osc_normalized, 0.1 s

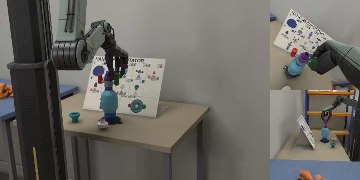R 161 295 997, 0 8 -100, 52 85 7, 19, tips 19 38 148, 31 76 150, 7 76 149, -13 52 67. Base. Camera 247 -1263 1328, 0 97 -25, 100 -1 -4

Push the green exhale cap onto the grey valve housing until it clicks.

[0.000, 0.000, 0.000, 0.000, 0.000, 0.000, 0.66, 0.000, 0.000, 0.000, 0.000, 0.000, 0.000, 0.000, 0.013, 0.000, 0.000, 0.000, 0.000, 0.000, 0.000, 0.000]
